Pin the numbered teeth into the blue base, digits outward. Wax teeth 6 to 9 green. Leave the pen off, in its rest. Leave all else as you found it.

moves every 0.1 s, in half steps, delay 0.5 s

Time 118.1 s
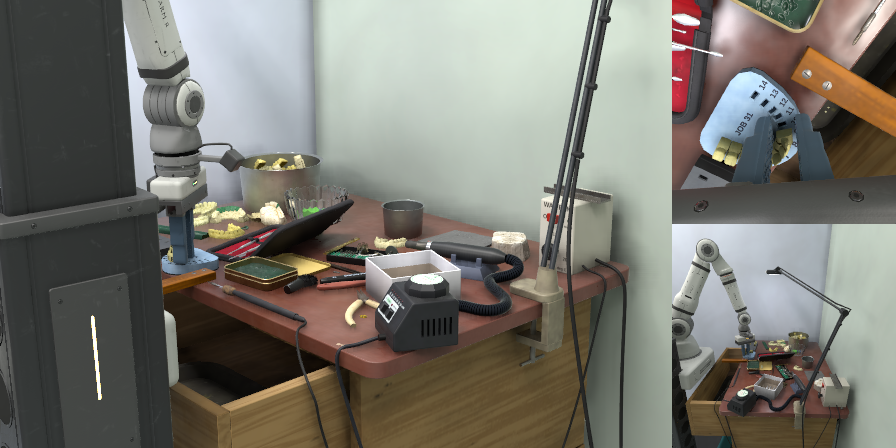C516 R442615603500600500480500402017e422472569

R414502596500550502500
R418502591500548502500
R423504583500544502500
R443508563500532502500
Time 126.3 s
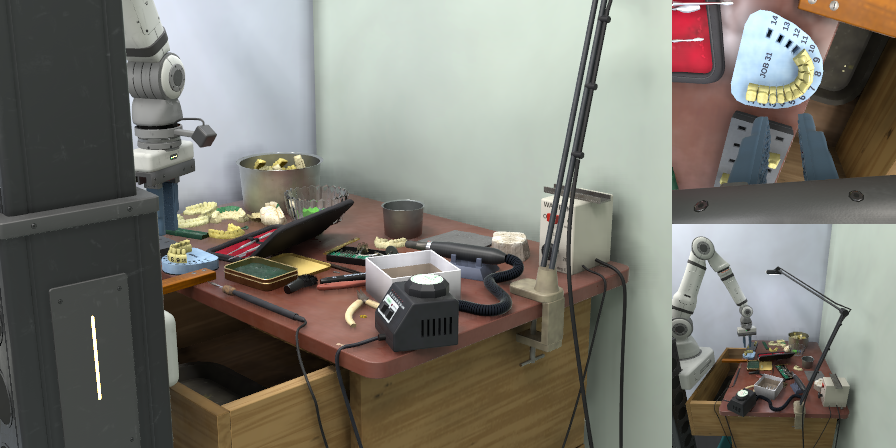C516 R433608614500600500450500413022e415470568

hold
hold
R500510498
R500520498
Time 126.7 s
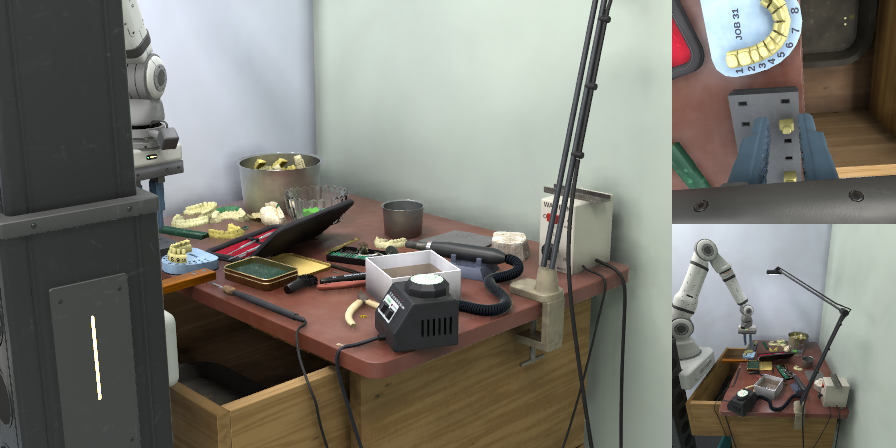C516 R426609620500600500425500434022e412472573

R500524498
R500522500
R500518500
R500514500
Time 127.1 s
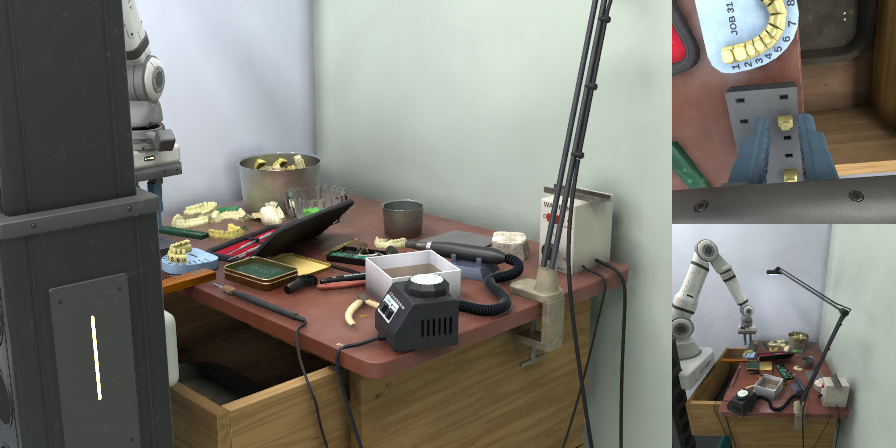C516 R426609621500600500424500435022e412472573

hold
hold
hold
R500500500500500500479
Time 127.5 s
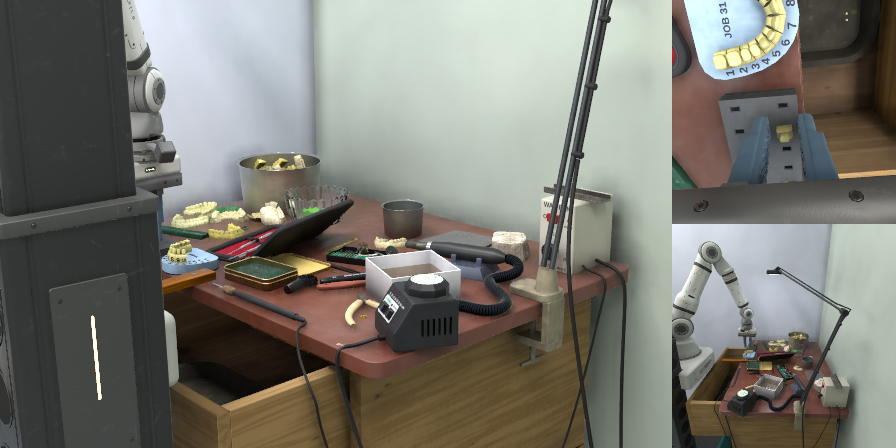C516 R426614621500600500424500435022e413474578

hold
hold
hold
hold
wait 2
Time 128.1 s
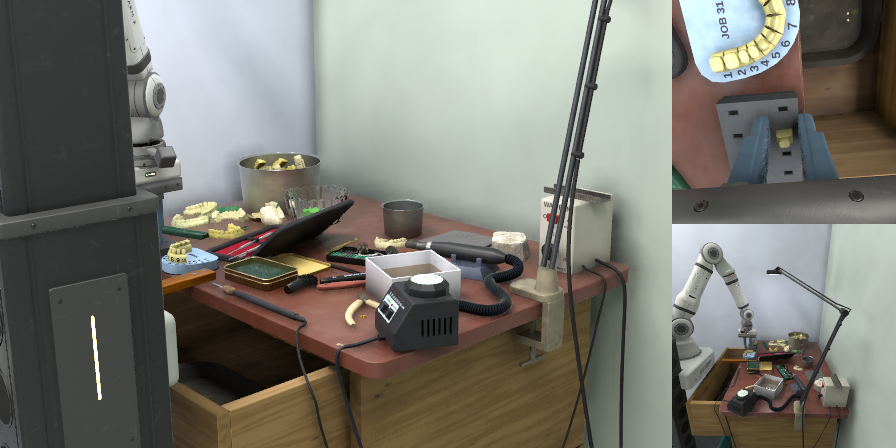C516 R426615620500600500424500435022e414475579

hold
R500484500
R502466500500498500500
R508448494500488500500
R518444490500474500500
R532460481500454500500
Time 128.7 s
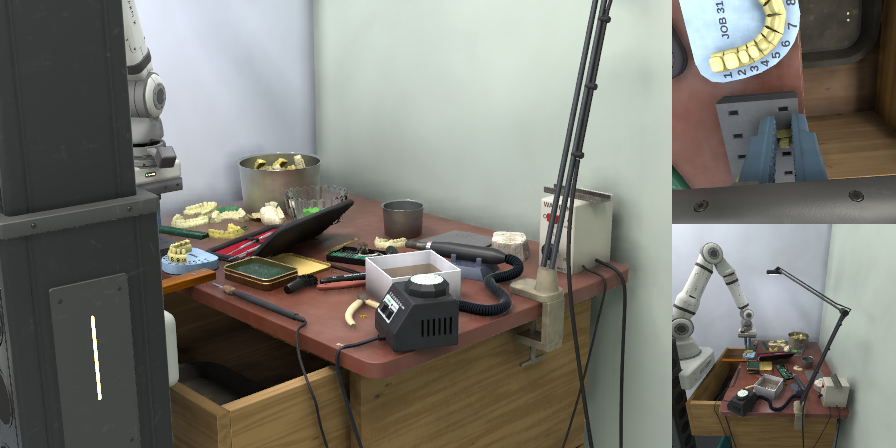C516 R426615620500600500424500435012e414475579

R544484473500436500500
R547498469500426500500
R549500469500424498500
R549500467500424498500
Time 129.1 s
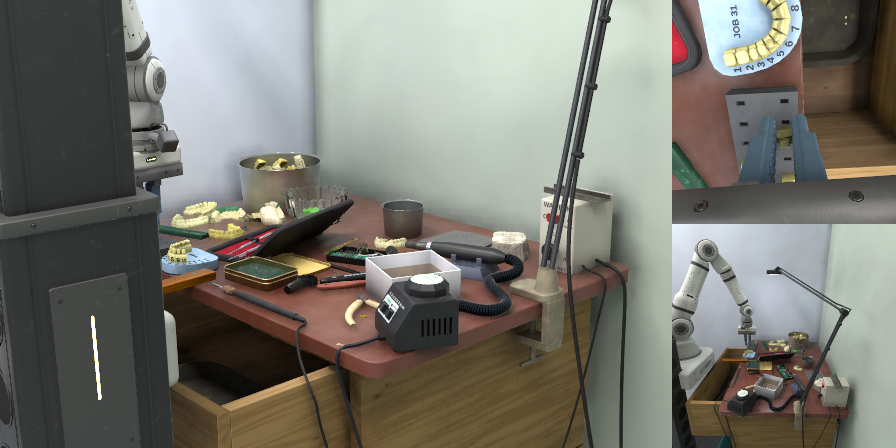C516 R427608620500600500428500431012e412472573

R549500469500424498500
R546502471500428500500
R542506473500436500500
R534514477500458500500
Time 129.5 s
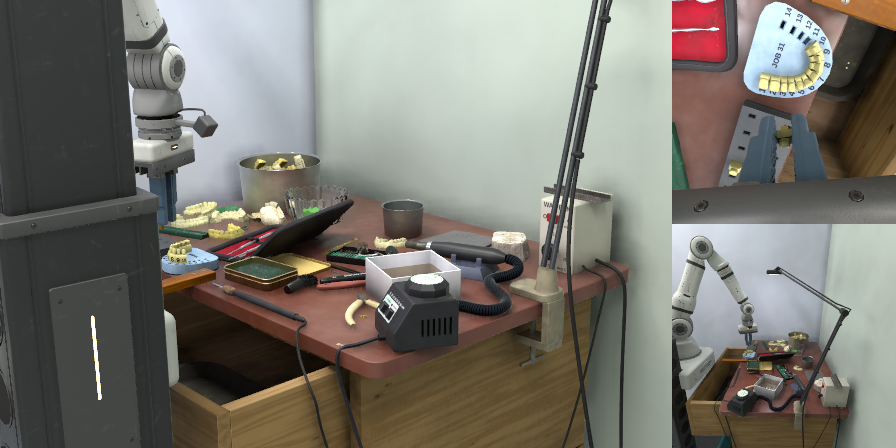C516 R435604615499600500464500407012e414470566

R526520484
R514516490
R506508496
hold
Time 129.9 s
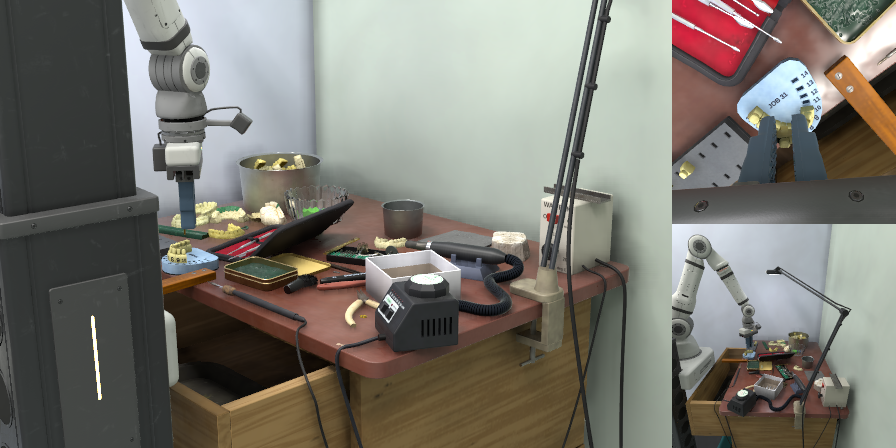C516 R446605608500600500520500402012e419469563

hold
R494508498
R486518496
R482524494
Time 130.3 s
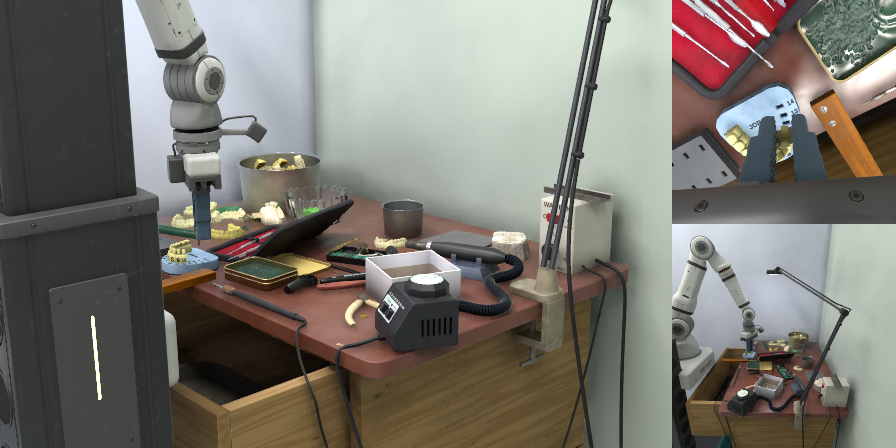C516 R449608605500600500528500404012e422471565

R484522494
R490516496
R494512498
R498508500
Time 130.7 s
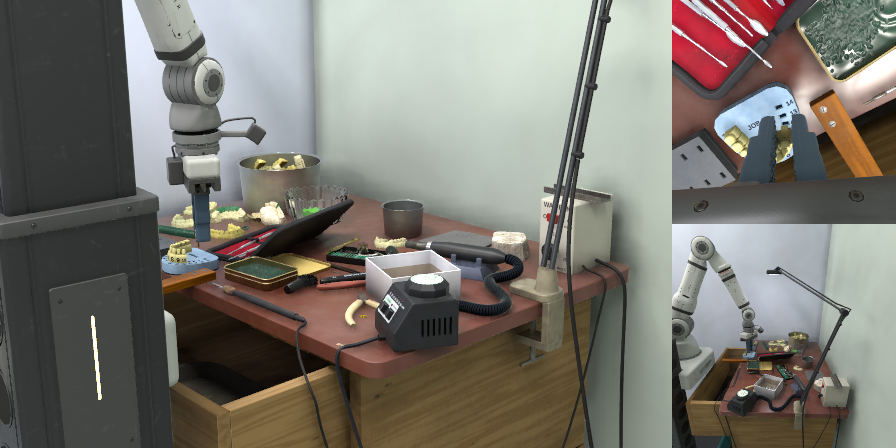C516 R449609605500600500527500404012e422471565

R498504500
R498504502
R498504502
R500506500
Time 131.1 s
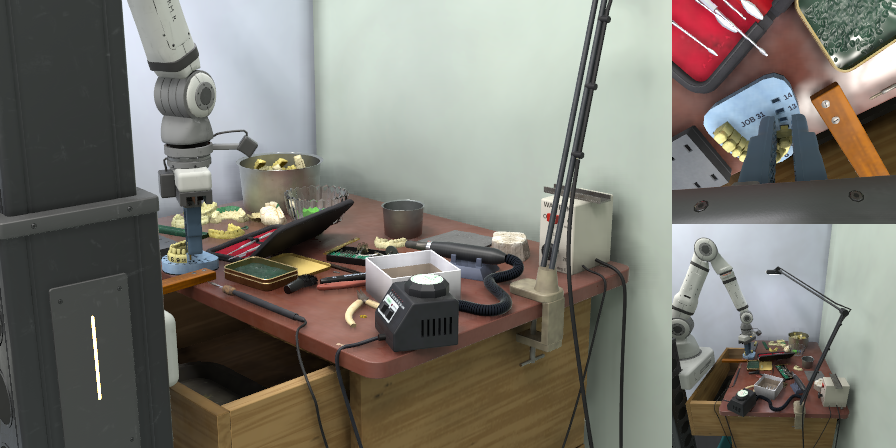C516 R446613604500600500527500404012e423472568

R502508500
R502510500
R500508500
hold
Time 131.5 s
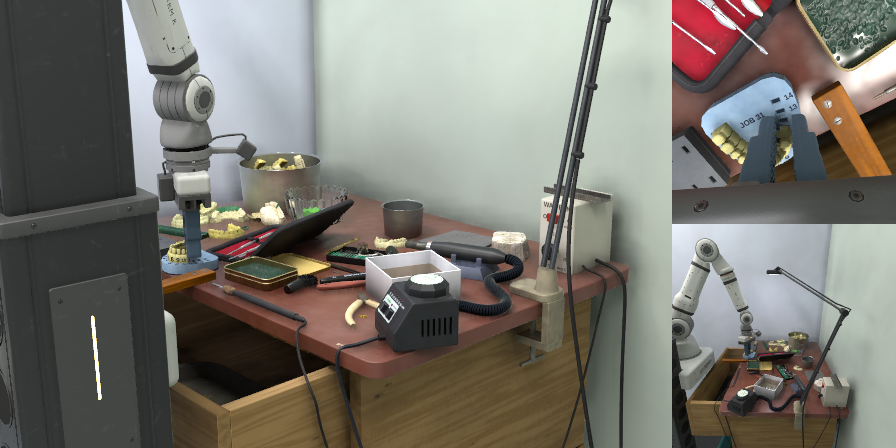C516 R445615604500600500527500404012e424473570

hold
R500502500500498500510
R500502500500498500506
hold
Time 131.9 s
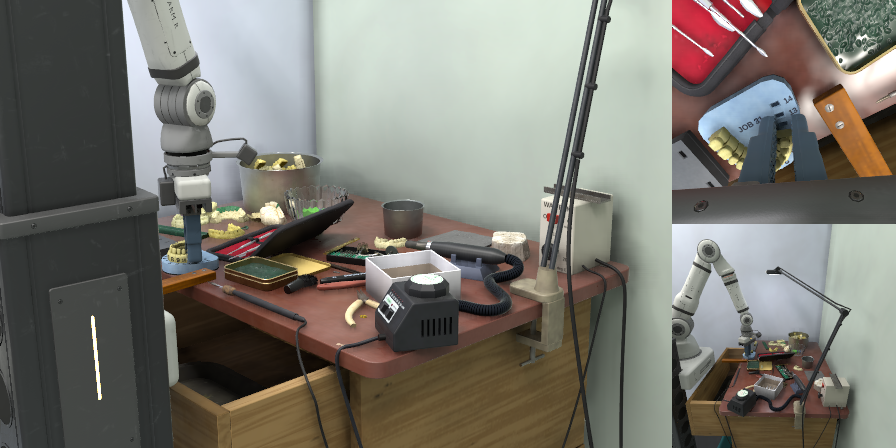C516 R446616604500600500527500404012e425473571

hold
R500492500
R500478500
R496462506500508500500
R488454518500522500500
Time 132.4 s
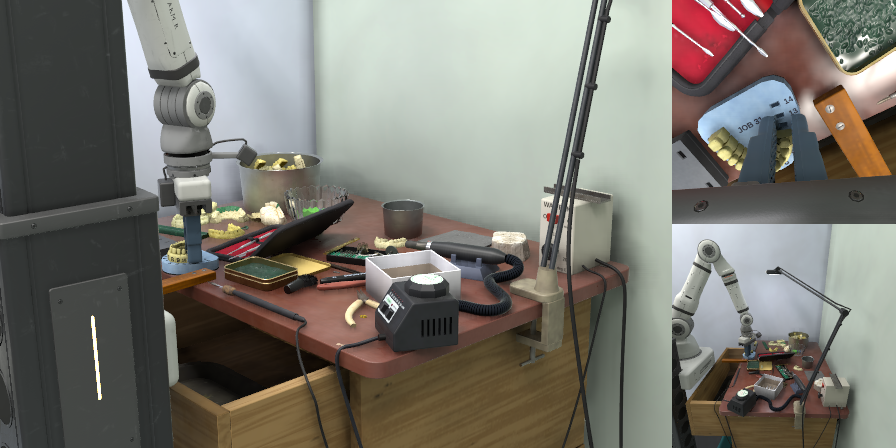C516 R446616604500600500528501404018e425474571

R477462536498540500503
R467480551498558500500
R461496561500568500500
R459500563500572500500
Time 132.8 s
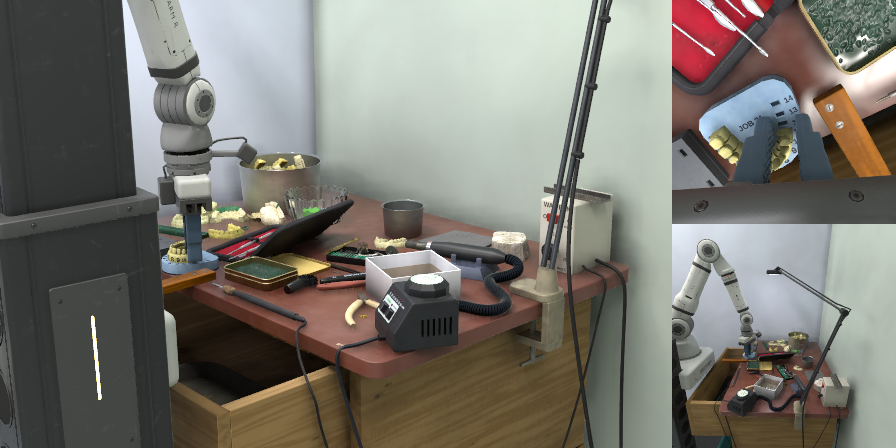C516 R446614604500600500528500404018e423472568

R459500563500574500500
R459500565500574502500
R461502563500572502500
R463500559502568500500
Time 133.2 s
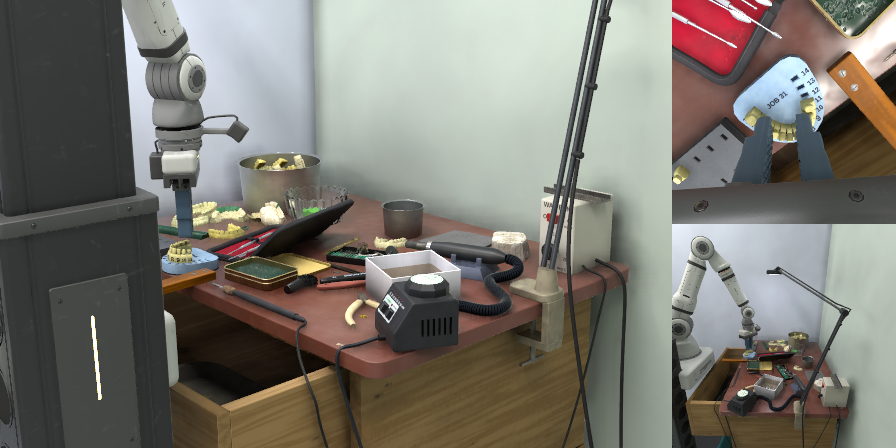C516 R441607611500600500503500400021e418471567

R469504547502552500500
R477510532500530500500
R488514520500514502500
hold
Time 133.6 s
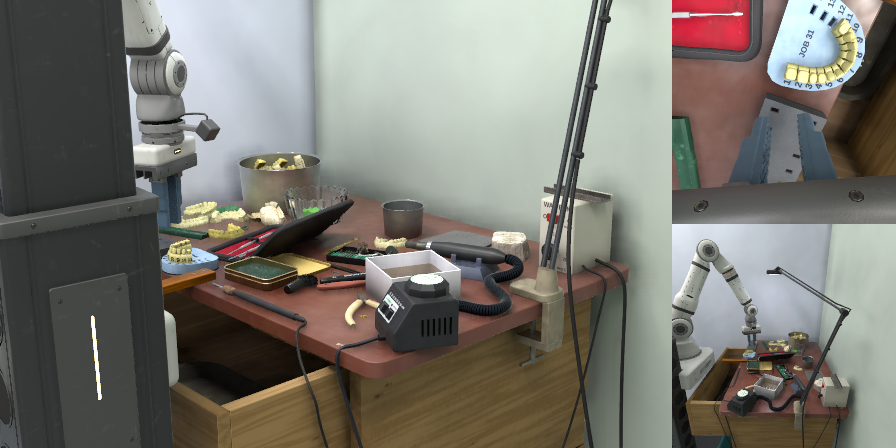C516 R433608624500600499454500411021e415473574

hold
hold
hold
R500508500
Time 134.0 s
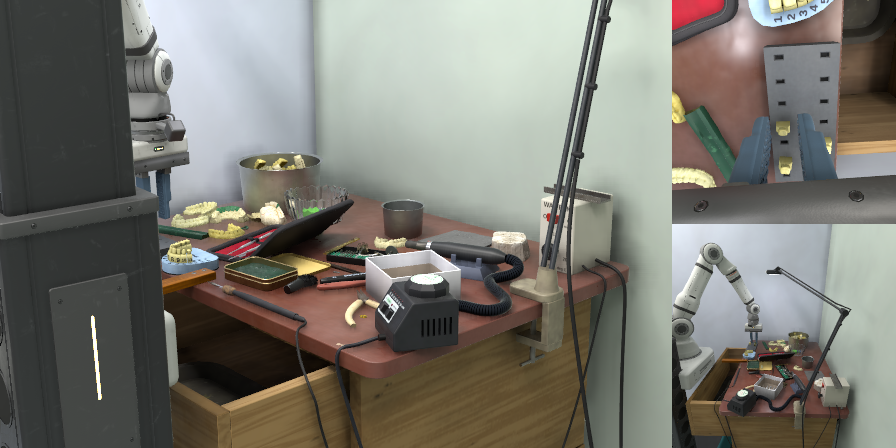C516 R427608633501600500425500434021e413475580

R500516498500498500500
R500522500
R502522500
R502518500
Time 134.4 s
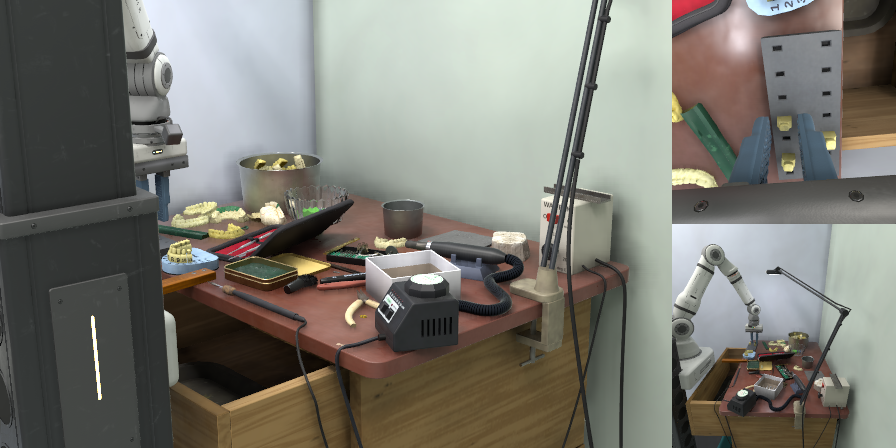C516 R426610635500600500424500436021e413476581

R500514500
hold
hold
hold
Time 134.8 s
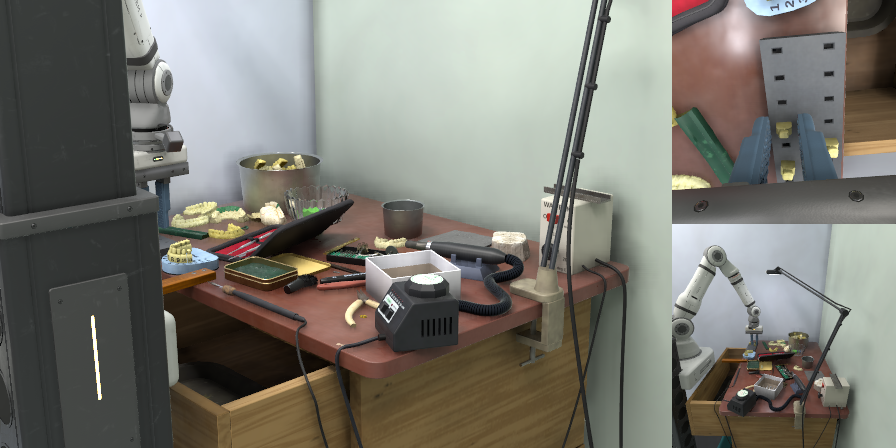C516 R426613635500600500424500435021e413477583

R500500500500500500479
hold
hold
hold
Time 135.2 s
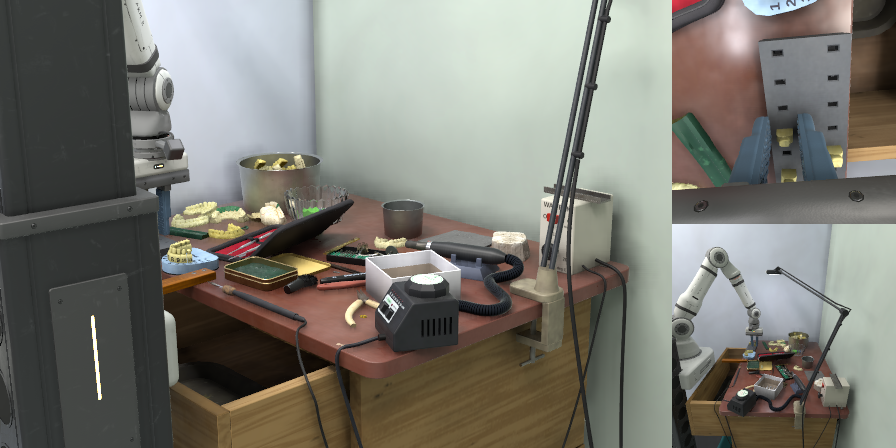C516 R426615635500600500424500435021e414479586

hold
hold
hold
hold
R500484498
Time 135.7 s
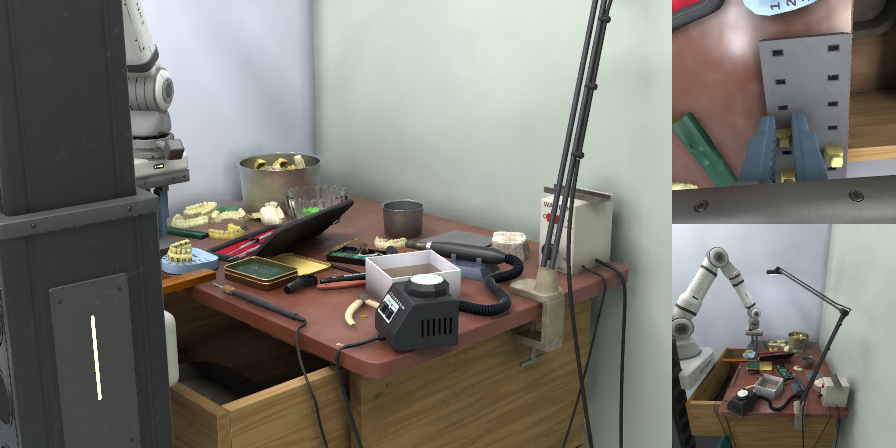C516 R426615635500600500424500435012e414479586

R502468498
R506450494500492500500
R514444486500478500500
R526458474502458502500
R537482459502440502500
R545498453502432504500
R545500453502430504500
R543500451502428504500
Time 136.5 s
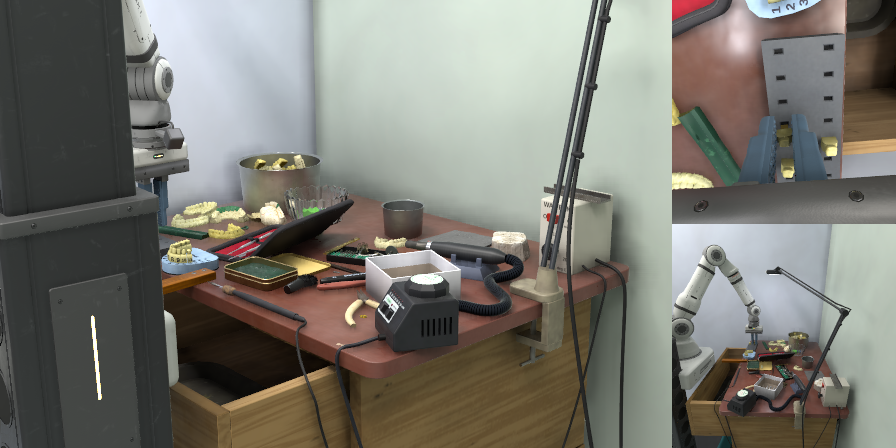C516 R427608634500600500427500432012e413475578

R543500451500426502500
R543502451500428502500
R543500451500430504500
R541504453500434504500
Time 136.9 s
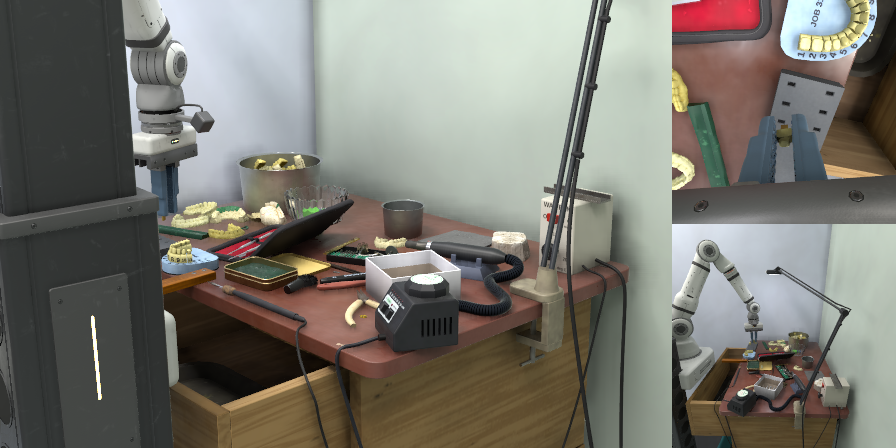C516 R435604626497600501460500408012e416472572

R537508459498442502500
R529516467498464500500
R522520478
R512514488500498500500
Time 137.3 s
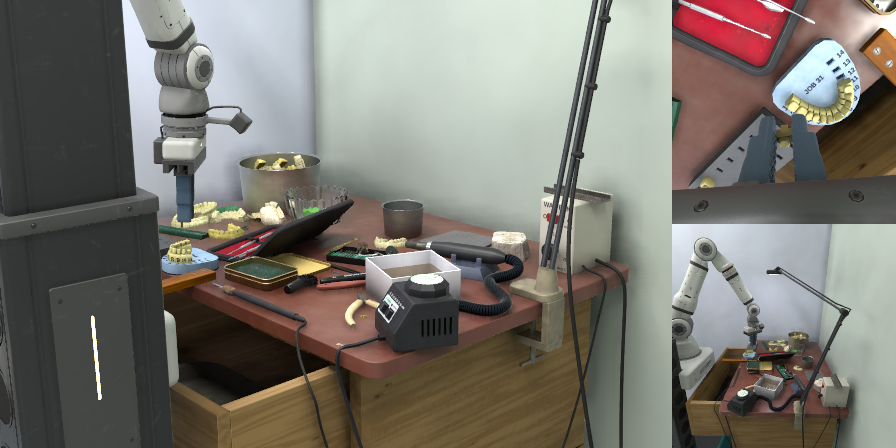C516 R443605616494600500509500400012e421471568

hold
R500500500
hold
R498502500
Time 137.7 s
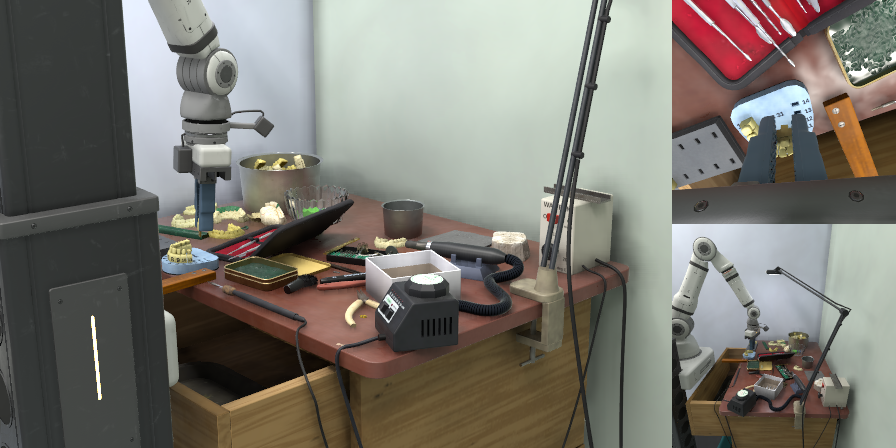C516 R450606609493600497541500409012e424472567

R492508496500502500500
R486518492
R482522490500502500500
R480520490
R486516492
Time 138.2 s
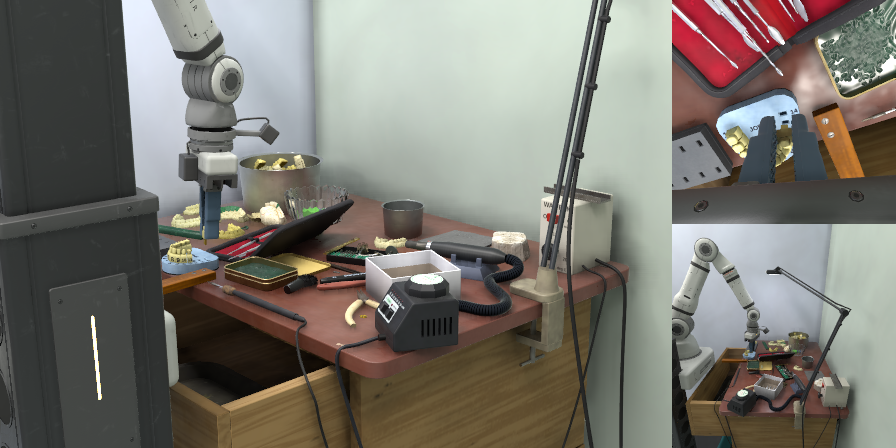C516 R451608607493600497541500409012e426472567

R494512496
R498508500
R500504502
R500504502
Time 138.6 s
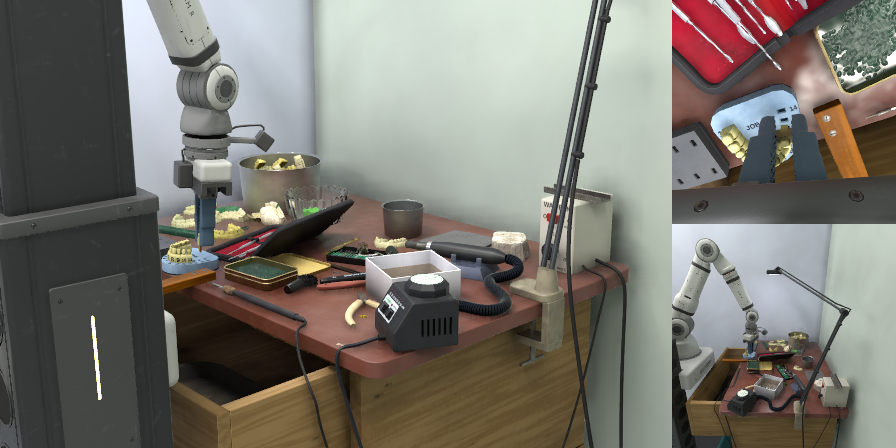C516 R449611606493600497541500409012e426473569

R502504502
R500506500502500496500
R498508500504500492500
R498508498504500490500
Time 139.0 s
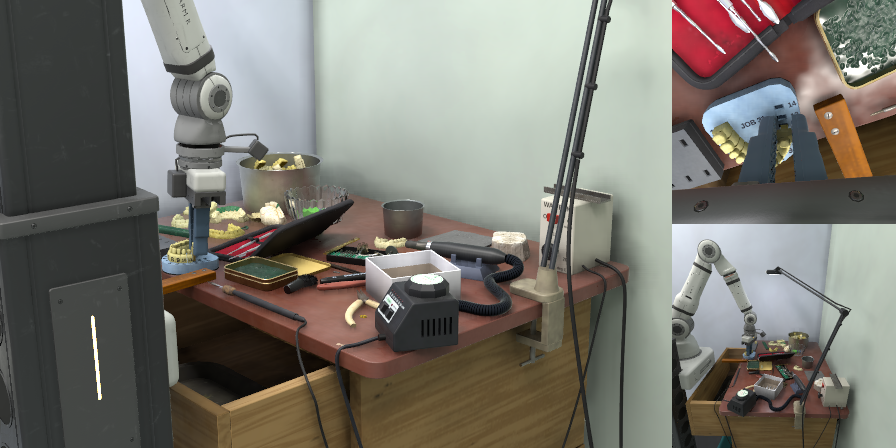C516 R447614605493600497540500408012e426474570

R498508500504500492500
hold
R500502500
hold
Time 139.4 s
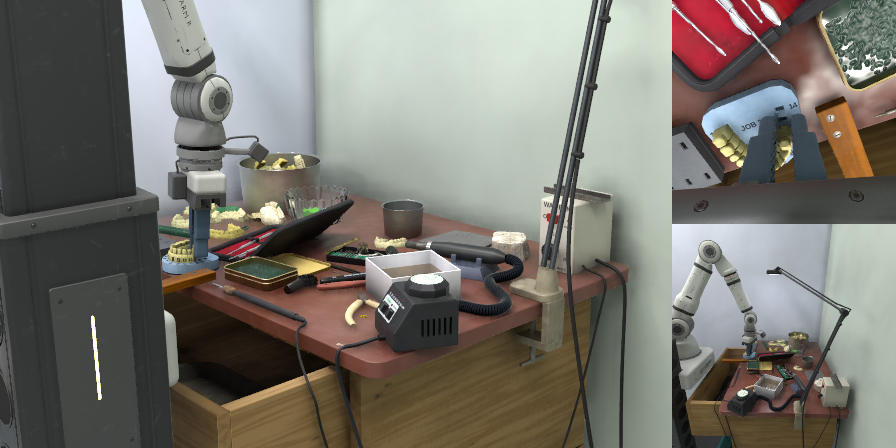C516 R447615605494600497540500408012e427474571

hold
R500502500500500500510
R500502500500500500506
hold
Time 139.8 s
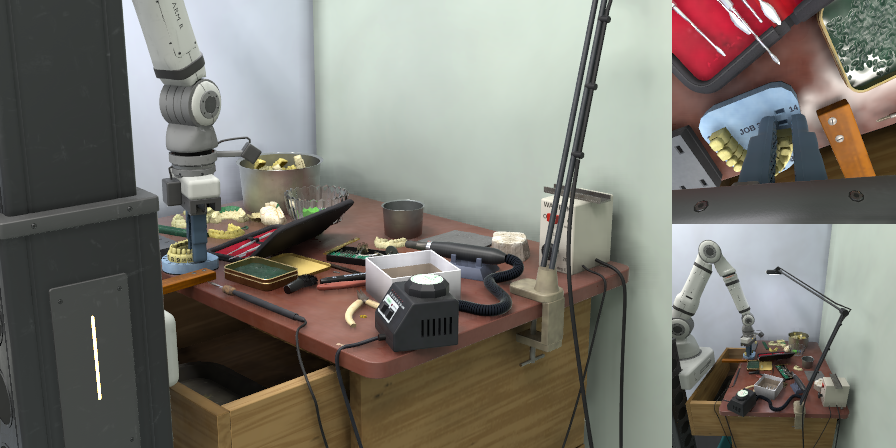C516 R447616605499600500540500408012e426474571

R500500500
R500490500
R500474500
R492460506500510500500
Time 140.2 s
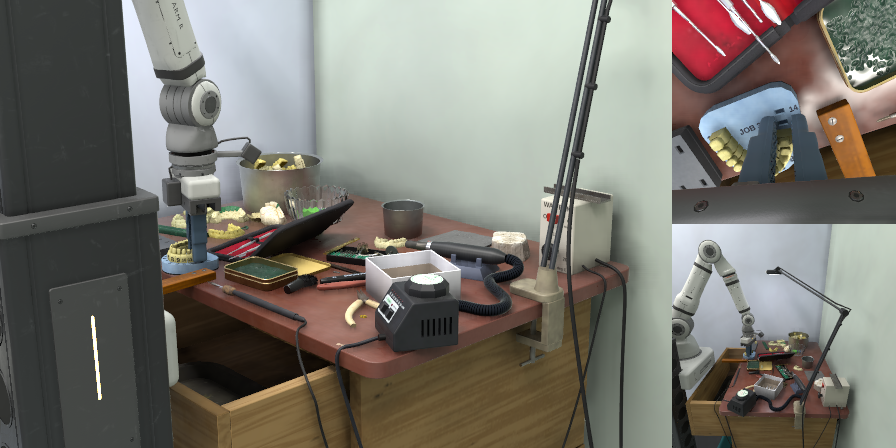C516 R447616605499600500540500409017e426474571

R476456520500528500500
R461466537500548500503
R447482549498566500500
R439496553498574500500
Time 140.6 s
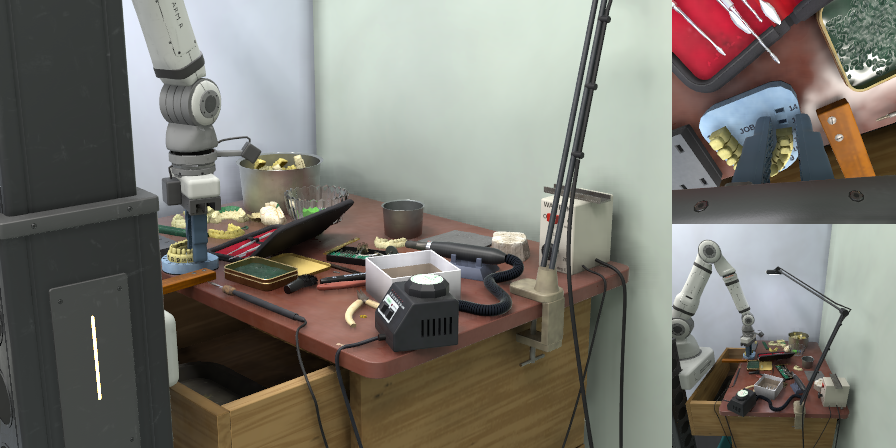C516 R447614605499600500540500409018e425473570

R435500555500578500500
R435500555500578500500
R435500555500578500500
R437502555500576500500
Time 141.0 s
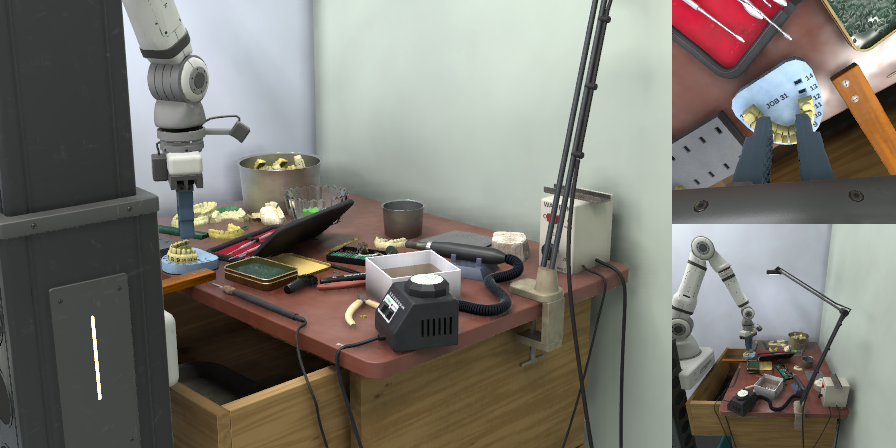C516 R440607612499600500511500401021e418471567

R441502553500574500500
R451504543500560500500
R465510531502536500500
R480512518502516502500
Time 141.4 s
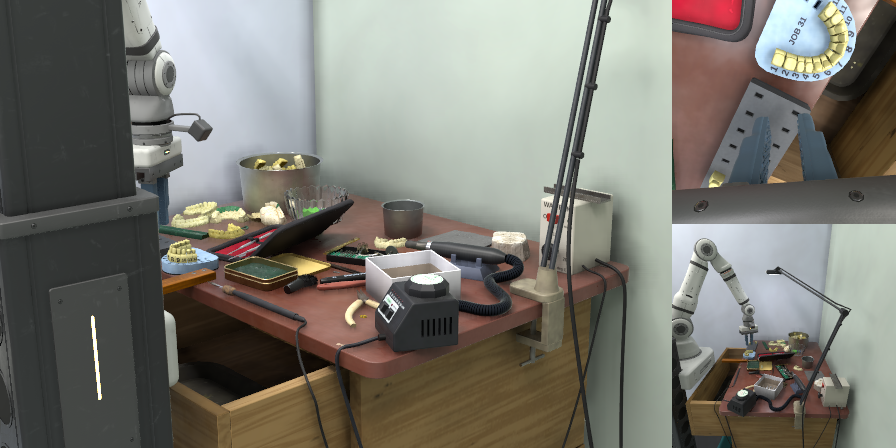C516 R428607621500600500465500406021e414472571

hold
hold
R500500498500500500500
hold
